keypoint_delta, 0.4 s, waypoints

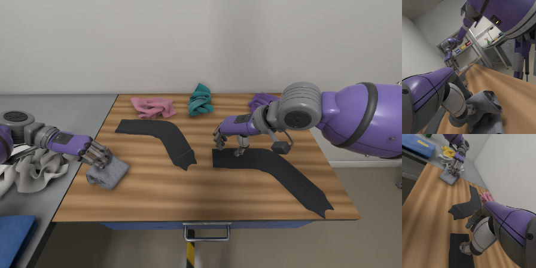R 83 389 271, -1 100 1, -87 -1 49, 35, tips 15 22 125, 21 71 125, 4 71 125, -13 72 121. L -312 442 249, 43 90 -5, -89 43 11, 5, tips 13 -28 125, 21 -48 125, 6 -49 126, -13 -48 122. Base. Head 0 50. Camera 1303, 0 77 64, 100 0 0

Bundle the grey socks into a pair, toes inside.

R500500500504501498496501503t500500500m500500500r500500500 L480513500506498501497502503t505467488i497518492m498510495r500500499 B500500500 E500499
